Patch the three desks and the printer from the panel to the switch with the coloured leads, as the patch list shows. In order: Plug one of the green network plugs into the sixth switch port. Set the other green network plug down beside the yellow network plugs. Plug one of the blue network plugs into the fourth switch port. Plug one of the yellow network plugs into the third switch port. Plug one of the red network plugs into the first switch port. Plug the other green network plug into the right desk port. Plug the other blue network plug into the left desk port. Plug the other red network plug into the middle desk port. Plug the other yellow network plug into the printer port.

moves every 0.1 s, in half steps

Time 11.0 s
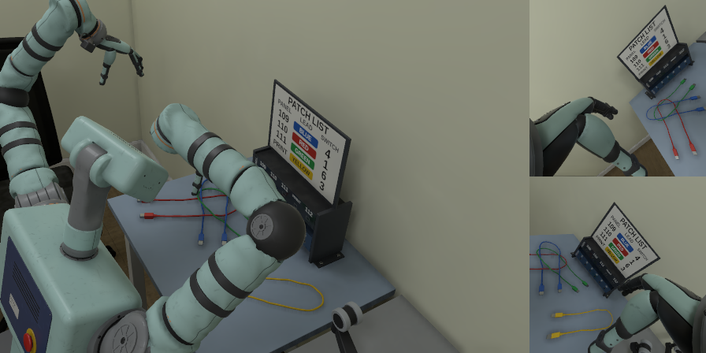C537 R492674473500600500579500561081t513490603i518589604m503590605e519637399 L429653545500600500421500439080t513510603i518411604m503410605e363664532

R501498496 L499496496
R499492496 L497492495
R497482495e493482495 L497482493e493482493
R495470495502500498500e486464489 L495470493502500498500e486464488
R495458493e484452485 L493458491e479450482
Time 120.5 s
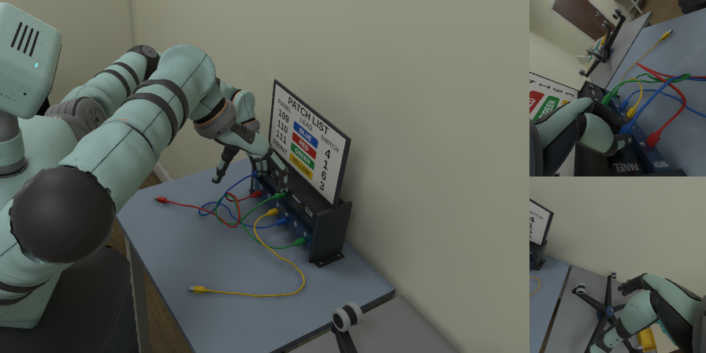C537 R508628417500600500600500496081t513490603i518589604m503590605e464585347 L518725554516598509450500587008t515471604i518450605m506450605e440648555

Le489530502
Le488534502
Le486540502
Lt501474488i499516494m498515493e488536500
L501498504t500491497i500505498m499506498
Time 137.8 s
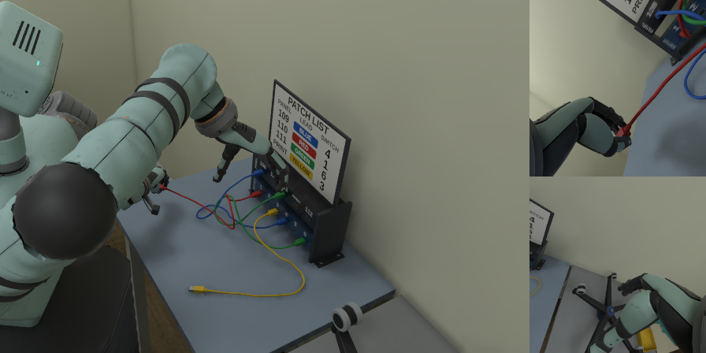C537 R508628418500600500600500496081t513490603i518589604m503590605e464585347 L449742553510584554463553424008t513472604i520452605m505452605e368688526

L499478496535504484500e498512486
L499478496535504484500e502512488
L498480498533504483500e502514486
L498482500533502483500e503518484
L498484500534502481500e505520485
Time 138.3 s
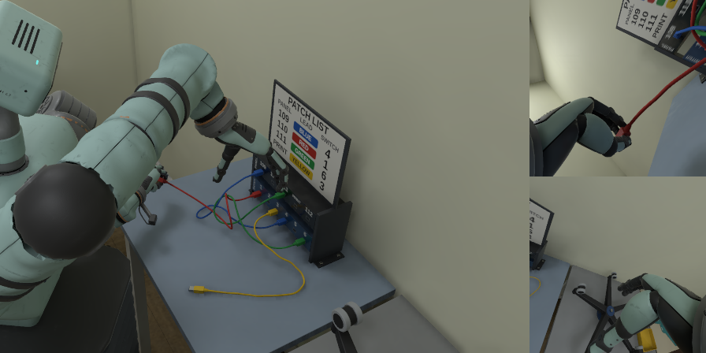C537 R508628418500600500600500496081t513490603i518589604m503590605e464585347 L449737553524560577472580446008t513472604i520452605m505452605e368692522

L498484498534504481500
L498484498533504483500
L498484500533502483500
L500484500534502481500
L500486500531504483500
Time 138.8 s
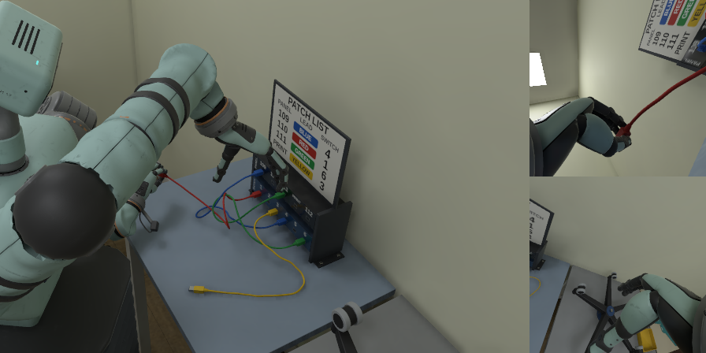C537 R508628418500600500600500496081t513490603i518589604m503590605e464585347 L449732553534528590486596475008t513472604i520452605m505452605e371698517

L500488500525502486500
L498492502516500490500
L498494500
L500496498502500498500
hold
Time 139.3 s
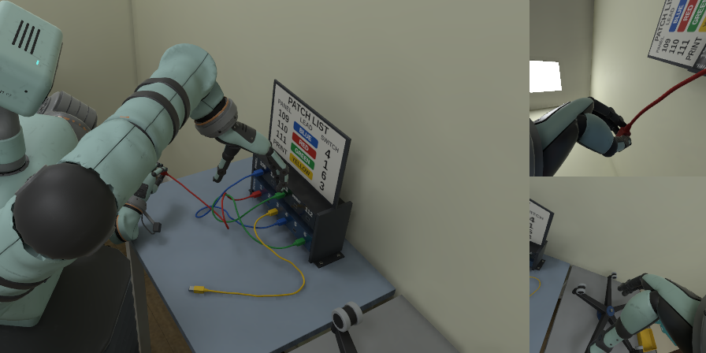C537 R508628418500600500600500496081t513490603i518589604m503590605e464585347 L449731554536517592492599485008t513472604i520452605m505452605e373701515

L498496500
hold
hold
L498496498
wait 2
L500504498495500503500
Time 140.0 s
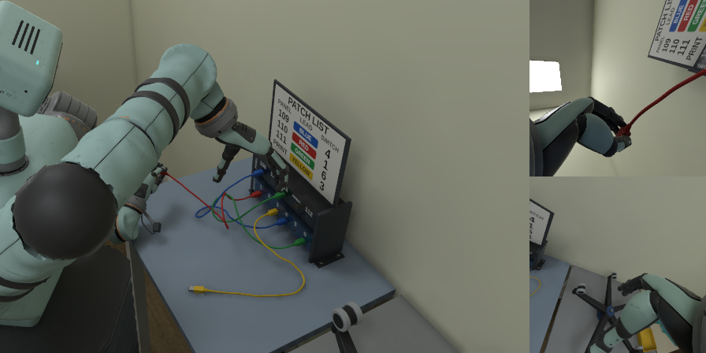C537 R508628418500600500600500496081t513490603i518589604m503590605e464585347 L449731554536518592491598485008t513472604i520452605m505452605e373701515

L500512498488500508500e498492512
L498520500480498511500e496488513
L500526500475498514500
L500528500473498516500
L500528500473498516500
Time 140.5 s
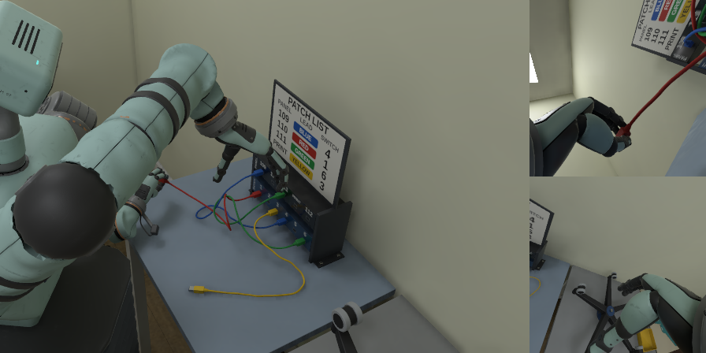C537 R508628418500600500600500496081t513490603i518589604m503590605e464585347 L449739554531540586480591465008t513472604i520452605m505452605e372699518

L500528498473498514500
L500530500473498514500
L500532500473498514500
L500534500476498512500
L500532500480500509500
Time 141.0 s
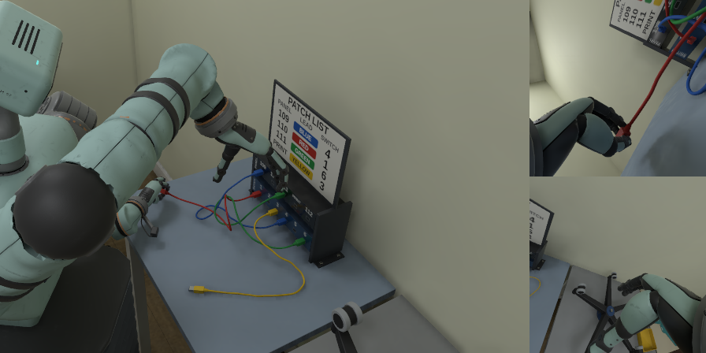C537 R508628418500600500600500496081t513490603i518589604m503590605e464585347 L450750554523563574470577444008t513472604i520452605m505452605e372698520

L500528500485500508500e508498513
L500518500489500506500
L500510500493500503500
hold
L498498498
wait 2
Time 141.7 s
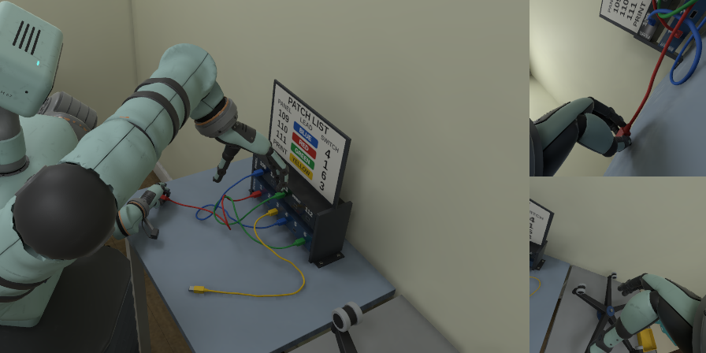C537 R508628418500600500600500496081t513490603i518589604m503590605e464585347 L450754554521569570468572439008t513472604i520452605m505452605e374697521

Lt501493498i499504499m500504498
Lt500499500i500501500m500501500
Lt500501500i500499500m500499500
Lt500501500i500498500m500498500
Lt500502500i500498500m500497500
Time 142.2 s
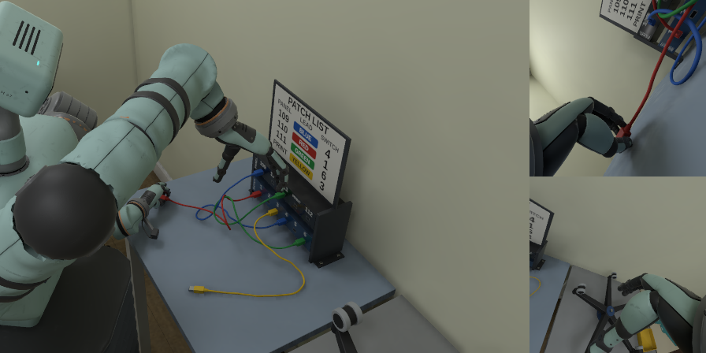C537 R509628418500600500600500496081t513490603i518589604m503590605e464585347 L450754554521569570468572439011t513474604i520450606m505450605e373697521

Lt500502500i500497500m500497500
Lt500508500i500490500m500491500
Lt500508500m500491500
hold
Lt499507501
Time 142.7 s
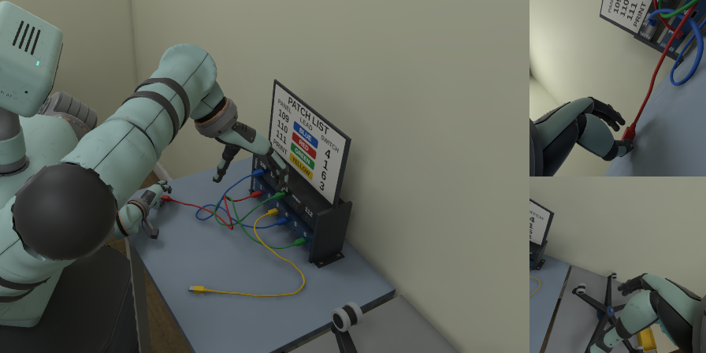C537 R508628418500600500600500496081t513490603i518589604m503590605e464585347 L450754554521569570468572439025t513478604i520440606m505441605e373697522

Lt499507501
Lt499508501
L498498498t499509501
L497498495t499510501
L493496493
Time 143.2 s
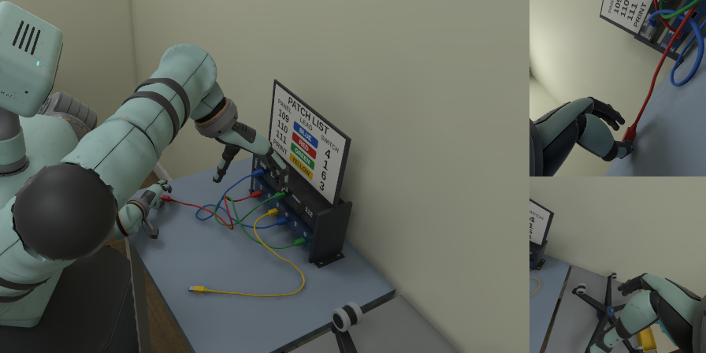C537 R509628418500600500600500496081t513490603i518589604m503590605e464585347 L450754554521568570468572439027t513480604i520439606m505440605e373697521

L492496488t500510501
L495494491495500503500t500510501
L498490498488500508500
L498486502480500511500
L500482502473500514500t500506500
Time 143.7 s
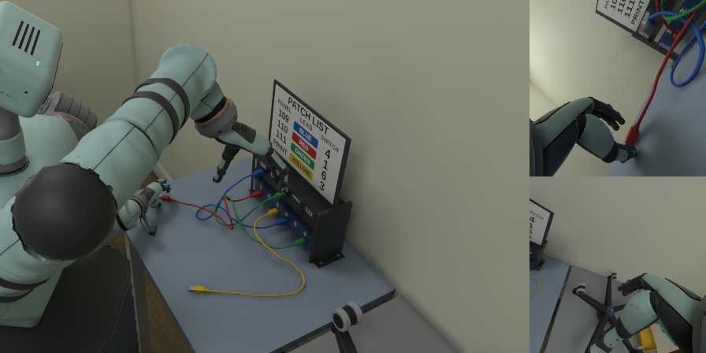C537 R508628418500600500600500496081t513490603i518589604m503590605e464585347 L449752553518575563464565433036t513488605i520439606m505439605e371694523

L502480502471500515500t500498500
L502482502469498517500t500494500e499466530
L501484504469498517500t500493500e503468531
L503486505471498517500e506474527
L503490505471496517500e510480526
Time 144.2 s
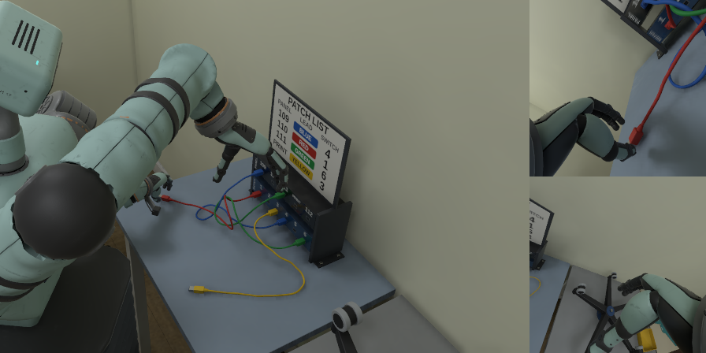C537 R508628418500600500600500496081t513490603i518589604m503590605e464585347 L449749553503592539457537418032t513484605i520439606m505439605e371686530

L503490505470496519500e514480527
L503492505470498519500e514480527
L503494505471498517500t500499500e518480527
L504494503475496516500
L502494500482498513500
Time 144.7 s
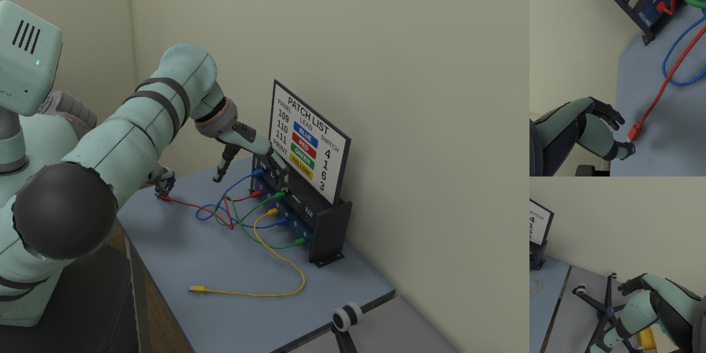C537 R509628418500600500600500496081t513490603i518589604m503590605e464585346 L449749554486598514456506410030t513483605i520439606m505439605e375681537

L500496500489498506500
hold
hold
hold
L500500502491502503500t500493500i500507500m500505500
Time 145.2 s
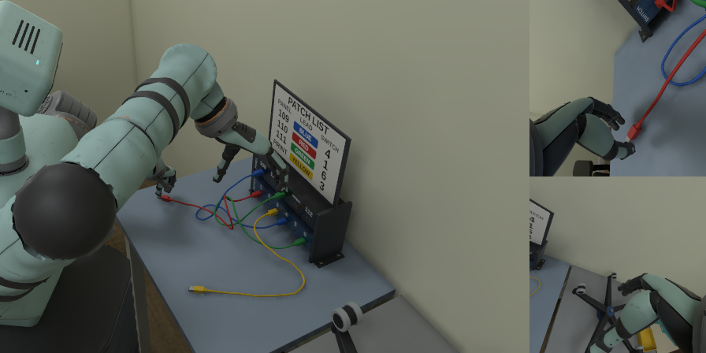C537 R508628418500600500600500496081t513490603i518589604m503590605e464585346 L450749554483598508456499410030t513482605i520439606m505440605e376680539

L503502507481502505500
L505504509473500506500m500505500
L504506511468500507500t500496499i500503499
L506506511466500509500t500499500m500502500
L506506511466500509500
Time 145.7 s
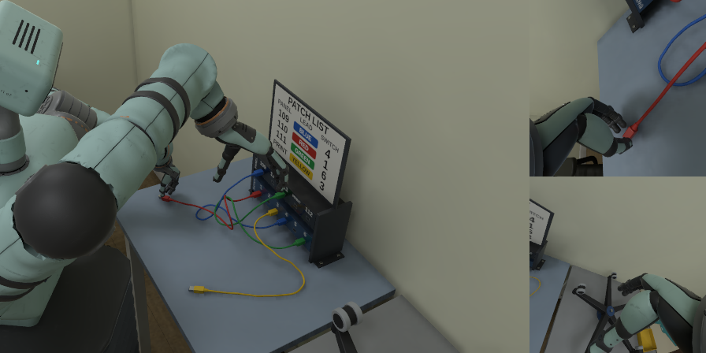C537 R509628418500600500600500496081t513490603i518589604m503590605e464585346 L451751556476595481457472414016t513475605i520447605m505445605e381675544

L506506511466500509500i500499500
L506506511468498509500
L505502509475498506500
L501500504483500503500
L500498500
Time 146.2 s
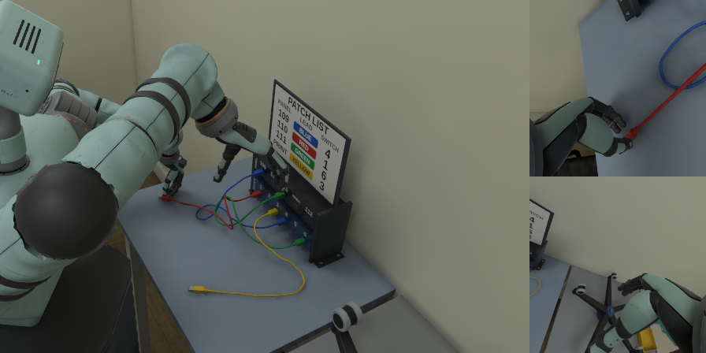C537 R509628418500600500600500496081t513490603i518589604m503590605e464585346 L452753558471586459460450423017t513475605i520446605m505446605e388672549

hold
hold
hold
L498502500502498498500
L500506500505498497500
L498508500
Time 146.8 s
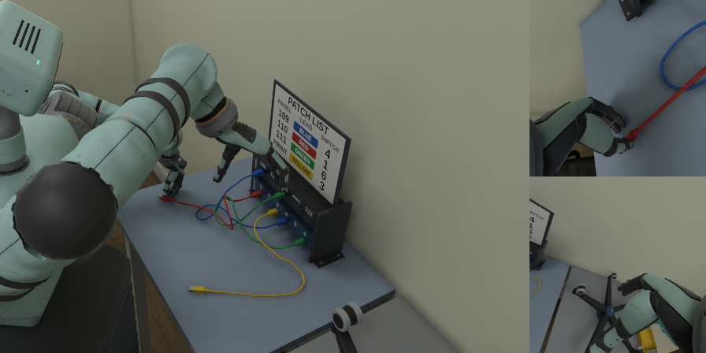C537 R509628418500600500600500496081t513490603i518589604m503590605e464585346 L453754558472588460460452422017t513475605i520446605m505446605e388673548

L498508498
L498506498502500500500
L498504498t500500499
Lt500499499
L496498497
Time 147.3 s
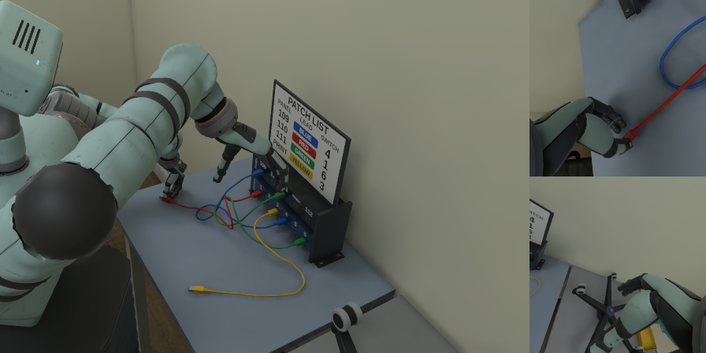C537 R509628418500600500600500496081t513490603i518589604m503590605e464585346 L453756558472588461460453422016t513475604i520447605m505446605e388674548

L495498495
L495498493
L493498491
L494500489i500499501
L494500489
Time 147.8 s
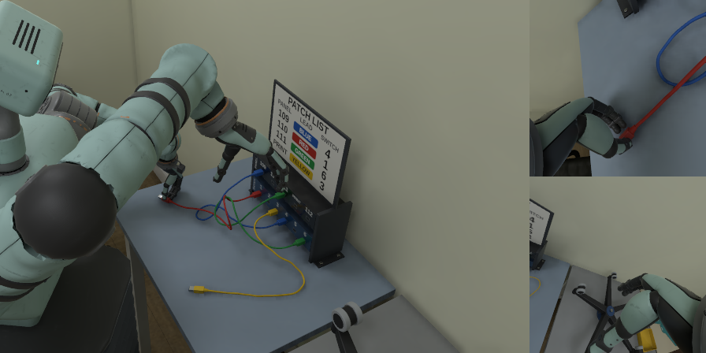C537 R509628418500600500600500496081t513490603i518589604m503590605e464585346 L452756557472588461460453422015t513475604i520448605m505446605e387674547

L493500491
L493500493i501498501
L495500493
Li501497501
Lt500500501
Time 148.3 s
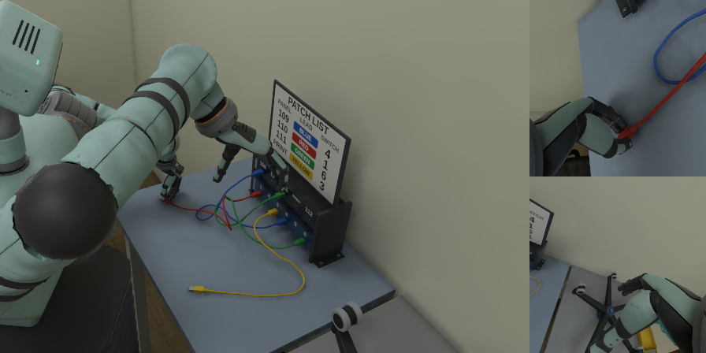C537 R509628418500600500600500496081t513490603i518589604m503590605e464585346 L451756556472588461460453421015t513475604i520448605m505446605e386674547

Li501496501
hold
Lt500499500i501495501
hold
hold
L495500493505500497500t500499499i501495501
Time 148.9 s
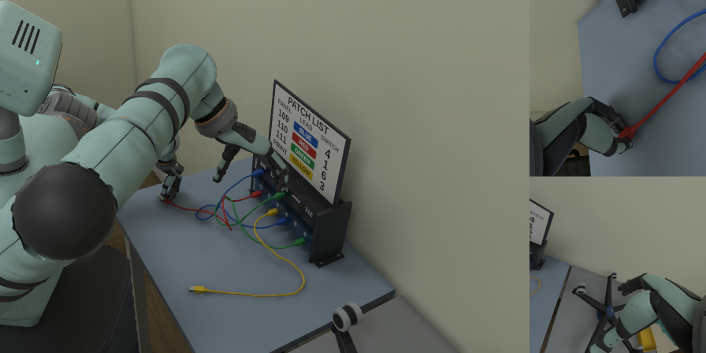C537 R508628418500600500600500496081t513490603i518589604m503590605e464585346 L451756556472588461460453422016t513475605i520448605m505446605e386674547

L495502491511500494500
L493502491513500492500i501495501
L494502489515500492500
L494502489519500493500i500495501
L494504487521500493500
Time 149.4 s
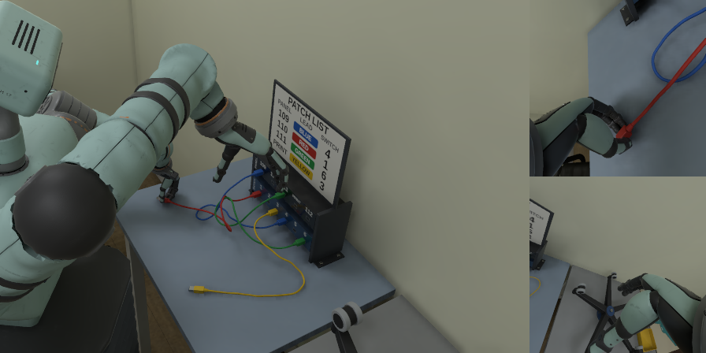C537 R508628418500600500600500496081t513490603i518589604m503590605e464585346 L450756554478594475457467416016t513475604i520446605m505446605e381676544

L492504487525502494500
L492506487531502495500
L494506487533502497500
L496506487529502499500e494532477
L497504491525500498500t500501500e499524484
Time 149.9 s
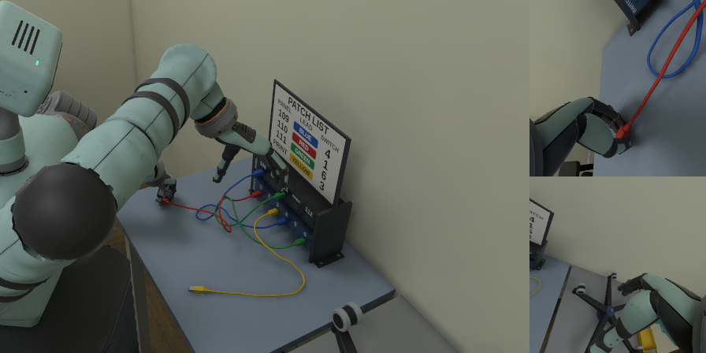C537 R508628418500600500600500496081t513490603i518589604m503590605e464585347 L450756552483599502454494411017t513474604i520444606m505446605e377684537

L499504494518500499500i501499500e500520486
hold
Li501500500
Lt500499500m500501500
Lt501495499i500503499m500503499
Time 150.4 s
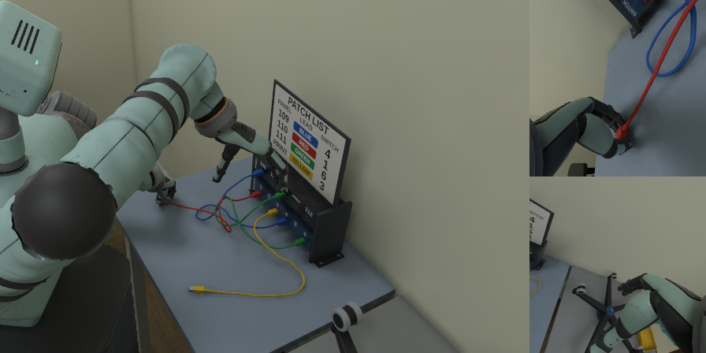C537 R508628418500600500600500496081t513490603i518589604m503590605e464585347 L450756552484598510454502411017t513475604i520444605m505446605e377686535

Lt501489497i499506498m500506497
L498500498t502484495i499509498m500508497
Lt501485495i499508498m500508497
Lm499508497
L498494498t501486495i499507498m499509496
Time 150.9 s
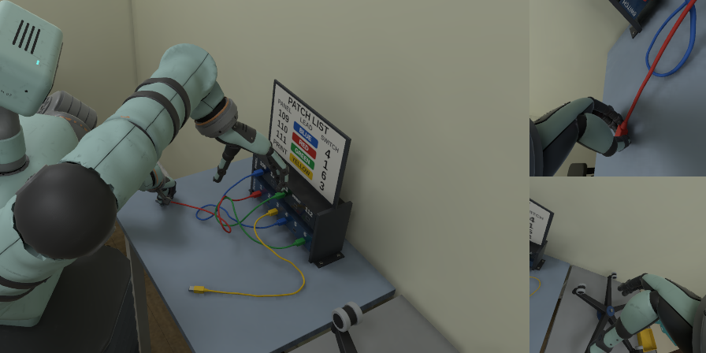C537 R509628418500600500600500496081t513490603i518589604m503590605e464585347 L450757552484598510454501411010t513471603i520448604m506448605e377686535

L498478498500502500500
L498458498500506500500t500488496i499505499m500507497
L498438498500510500500t500490497i499504499m500506498
L498424498500512500500t500489496e487450520
L498418498502512500500e486440524
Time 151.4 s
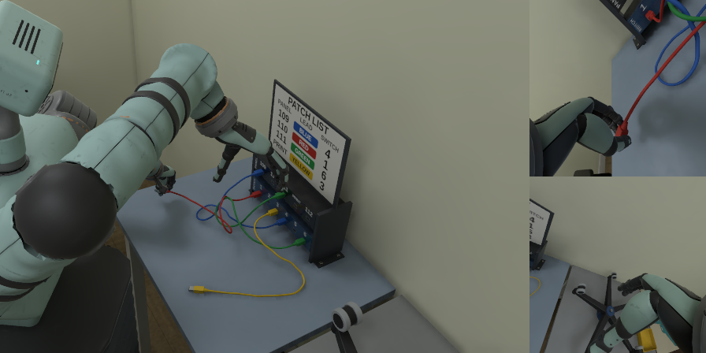C537 R509628418500600500600500496081t513490603i518589604m503590605e464585346 L450744552484598511449501414010t513471604i519448605m505449605e374678538

L498418498502512500500t500487495i500505498m500507497
L500418498500514500500t500485495i500506498m500508497
L503420496500516500500t500485494i499507498e484460501
L511428494502528500500t500484494m499509496e479480490
L522442491502542500500e478498484
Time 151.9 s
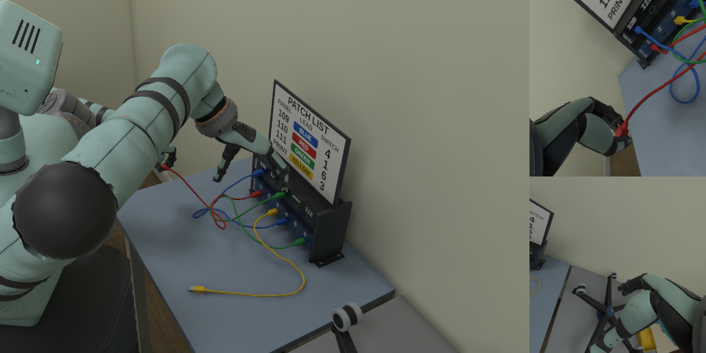C537 R509628418500600500600500496081t513490603i518589604m503590605e464585346 L451723552486598514434502425010t513471604i520448605m506449605e369666540

L530460489504550499500e483518479
L536476488506554499500e489532480
L543486487505556497500e501516494
L545492485505556497500e508510503
L550492482505556495500e516500513
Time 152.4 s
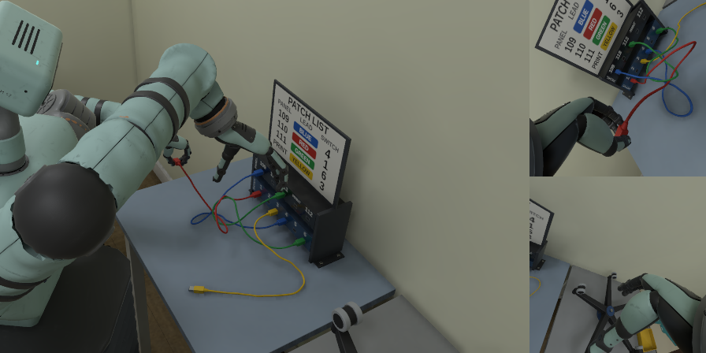C537 R508628418500600500600500496081t513490603i518589604m503590605e464585347 L462717549497597523406505466010t513471604i519448605m505449605e368670538

L554494481505554495500
L558494481505554495500
L562496480505554493500
L564498478503554492500
L566500479501552492500
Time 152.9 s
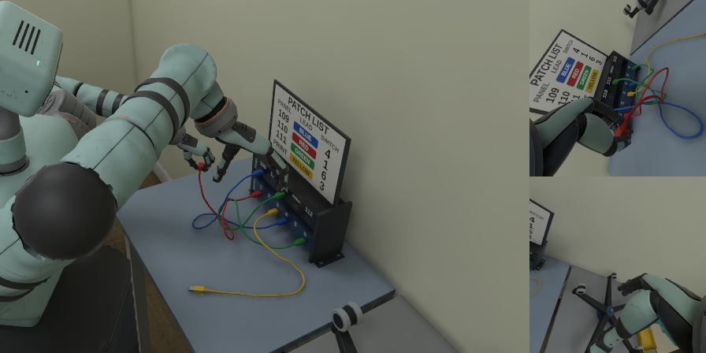C537 R508628418500600500600500496081t513490603i518589604m503590605e464585346 L479717544514596525402510517010t513471604i519448605m505449605e379663547

L568500479501552492500
L569498477501552492500e590434541
L569498477502550490500e598440532
L570500483502548490500e590478521
L571500487499548492500
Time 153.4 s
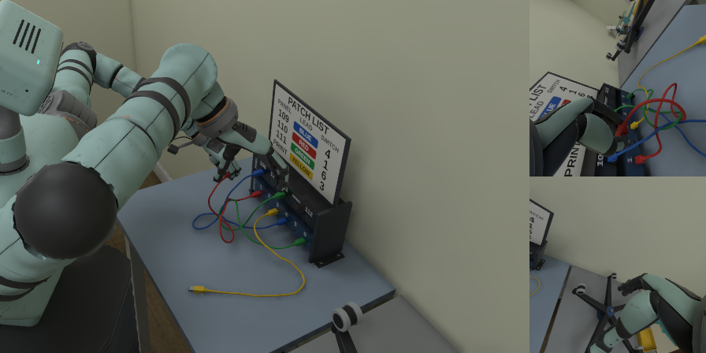C537 R509628418500600500600500496081t513490603i518589604m503590605e464585346 L499718538531594515422516561010t513471604i519448605m505449605e403650557

L569504487497546491500
L565514488497540491500
L557526497499530494500
L545530508501516496500
L533526511t499484494m500509497
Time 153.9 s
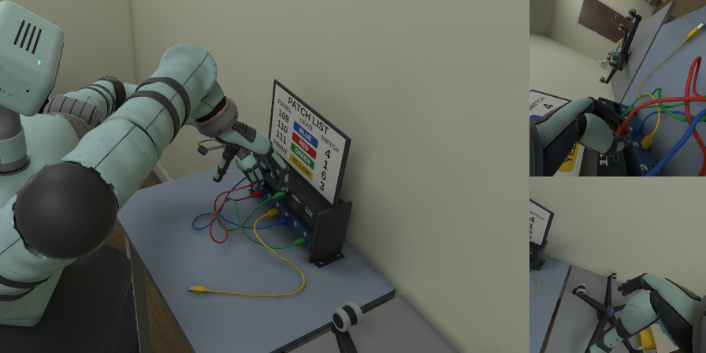C537 R509628418500600500600500496081t513490603i518589604m503590605e464585346 L517724537539592502446521581010t513471604i519448605m505449605e418672554

L519514509500500500500
L509504508
Lt501487496i500505499m499509497
L498498500t501490497i500503499m499508497
hold
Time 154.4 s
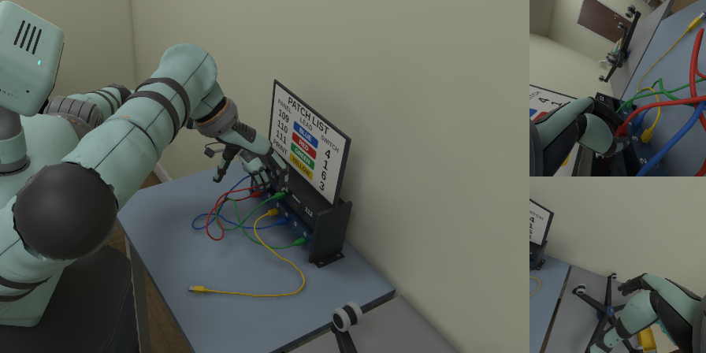C537 R509628418500600500600500496081t513490603i518589604m503590605e464585346 L520726539539592502446521582010t511471604i520449605m505448606e421675553

Lt502489496
hold
hold
hold
hold
hold
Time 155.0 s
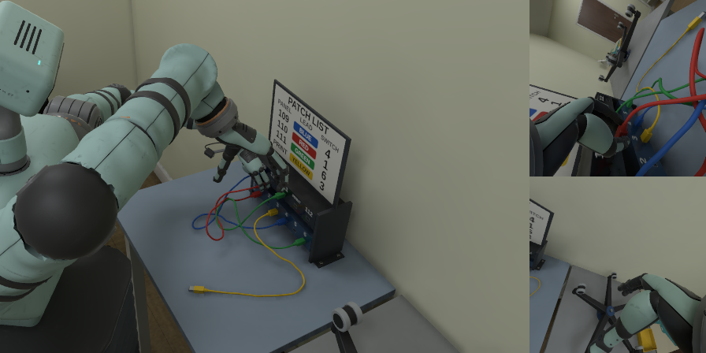C537 R509628418500600500600500496081t513490603i518589604m503590605e464585346 L520726539539592502446521581010t511471604i520449605m505448606e421675553

hold
hold
L500496500509502495500
L502496500515504492500
L504496501513502494500
L506498503509502495500
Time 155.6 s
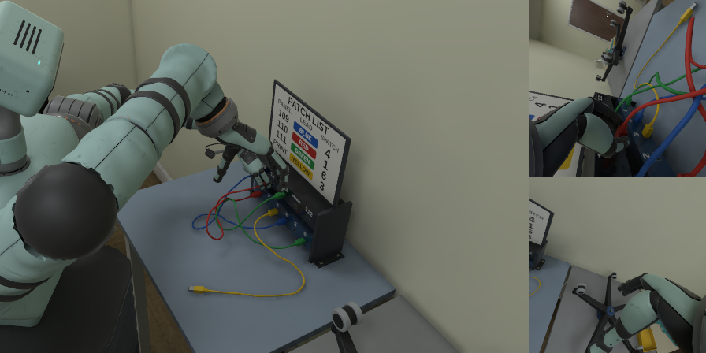C537 R509628418500600500600500496081t513490603i518589604m503590605e464585346 L521726540543590509448516584010t511471604i520449605m505448606e421675553

L509498506
L509496506t502489497m500508496
L508496503
L505496505t502487496i499504499m500509496
Lt501485495i499505499
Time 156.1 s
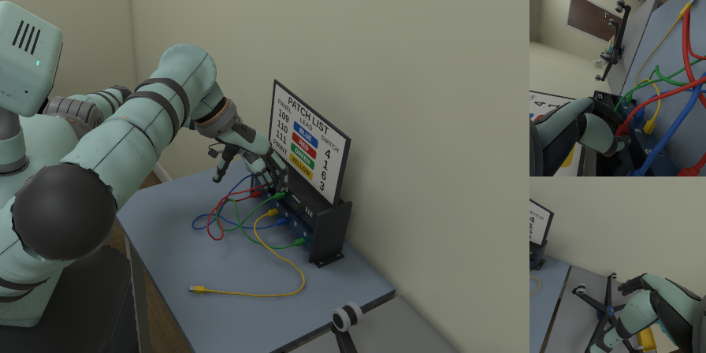C537 R508628418500600500600500496081t513490603i518589604m503590605e464585346 L523726541544589510449516585010t513471604i520448605m506448605e423676553

Lt501484494i499506498m499510495
hold
Lt500485494
Lt501481492i499508497m499512494
Lt503471485i498514495m499518491
Lt503469483i497516494m499519490
